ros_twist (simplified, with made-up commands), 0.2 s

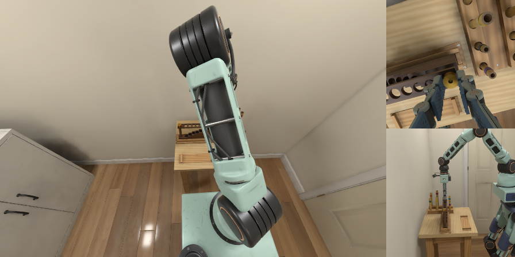R 500 -48 176, 1 0 -100, -5 -100 0, 22. Base. Camera -5 130 761, 62 -4 -78, -6 -100 0

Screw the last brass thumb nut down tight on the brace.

twist: {linear: {x: 0.001, y: 0.002, z: -0.002}, angular: {x: 0.00, y: -0.02, z: -0.73}}
gripper: {position: 0.013}
cmd_vel: {linear: {x: 0.000, y: 0.000}, angular: {z: 0.00}}
